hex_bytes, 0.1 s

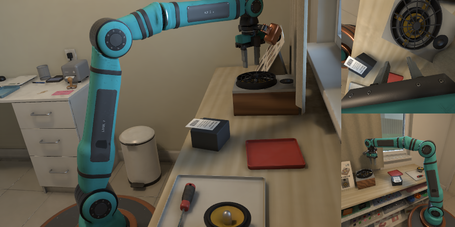R 276 399 1342, 0 100 -1, 91 1 42, 46. Camera 641, -5 39 92, 99 13 0

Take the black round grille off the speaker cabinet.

8E88DE8178018098B1952
